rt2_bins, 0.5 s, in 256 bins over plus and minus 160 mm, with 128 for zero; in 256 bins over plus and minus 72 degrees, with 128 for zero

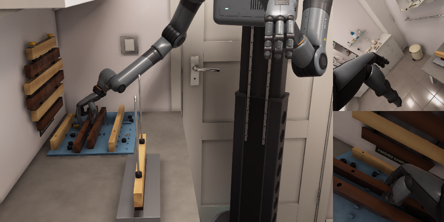R 349 -632 50, 20 13 -97, 56 -83 1, 16, tips 16 26 123, 25 59 124, 6 59 124, -13 40 61. L 509 216 464, 0 0 -100, -94 -33 0, 96, tips 17 13 122, 29 -106 123, 6 -107 125, -18 -107 121. Camera 1424 490 627, -79 -51 -33, -54 84 -2

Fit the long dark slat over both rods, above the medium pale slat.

0 128 128 144 128 128 128 252 128 128 128 128 128 128 128 128 128 128 129 126 128 128 128 128 128 128 0 128 128 128 128 128 128 128 128 128 128 128 128
